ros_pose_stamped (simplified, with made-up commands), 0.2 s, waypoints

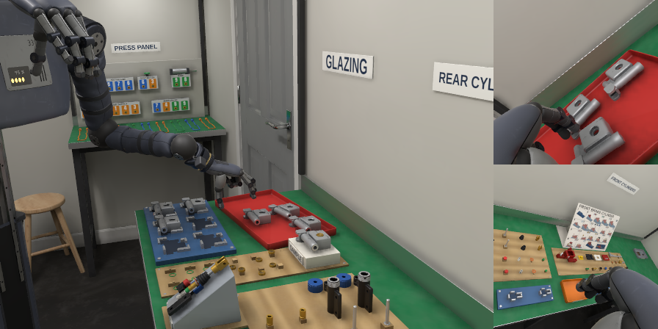R 460 -217 511, 0 0 -100, 100 0 0, 96, tips 15 -12 123, 21 106 124, 4 106 125, -13 107 122, -28 104 102. L 405 426 75, 14 15 -98, -71 -67 -21, 82, tips 15 2 124, 24 -96 126, 7 -96 126, -10 -40 66, -22 -39 59. Base. Camera 1046 -774 566, -43 86 -27, 90 44 -3
right_pose: {position: {x: 0.4602, y: -0.2169, z: 0.5108}, orientation: {x: -0.708, y: -0.707, z: 0.000, w: 0.000}}
right_gripper: {position: 0.0960}
right_thumb: {thumb_x: 0.0149, thumb_y: -0.0120, thumb_z: 0.1231}
right_index: {index_x: 0.0211, index_y: 0.1056, index_z: 0.1242}
right_middle: {middle_x: 0.0039, middle_y: 0.1063, middle_z: 0.1253}
right_ring: {ring_x: -0.0125, ring_y: 0.1067, ring_z: 0.1216}
right_little: {little_x: -0.0281, little_y: 0.1044, little_z: 0.1022}
left_pose: {position: {x: 0.4050, y: 0.4258, z: 0.0751}, orientation: {x: -0.914, y: 0.393, z: -0.037, w: 0.097}}
left_gripper: {position: 0.0824}
left_thumb: {thumb_x: 0.0152, thumb_y: 0.0018, thumb_z: 0.1244}
left_index: {index_x: 0.0237, index_y: -0.0956, index_z: 0.1257}
left_middle: {middle_x: 0.0067, middle_y: -0.0957, middle_z: 0.1256}
left_ring: {ring_x: -0.0096, ring_y: -0.0404, ring_z: 0.0658}
left_little: {little_x: -0.0215, little_y: -0.0393, little_z: 0.0594}
base: {forward: 0.0000, left: 0.0000, turn_left: 0.000}

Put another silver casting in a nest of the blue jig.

right_pose: {position: {x: 0.4605, y: -0.2173, z: 0.5108}, orientation: {x: -0.708, y: -0.707, z: 0.000, w: 0.000}}
left_pose: {position: {x: 0.4413, y: 0.4545, z: 0.0670}, orientation: {x: -0.915, y: 0.389, z: -0.041, w: 0.097}}
left_gripper: {position: 0.0826}
left_thumb: {thumb_x: 0.0151, thumb_y: 0.0018, thumb_z: 0.1244}
left_index: {index_x: 0.0236, index_y: -0.0953, index_z: 0.1257}
left_middle: {middle_x: 0.0066, middle_y: -0.0954, middle_z: 0.1256}
left_ring: {ring_x: -0.0095, ring_y: -0.0404, ring_z: 0.0659}
left_little: {little_x: -0.0213, little_y: -0.0393, little_z: 0.0594}
base: {forward: 0.0001, left: 0.0000, turn_left: 0.000}
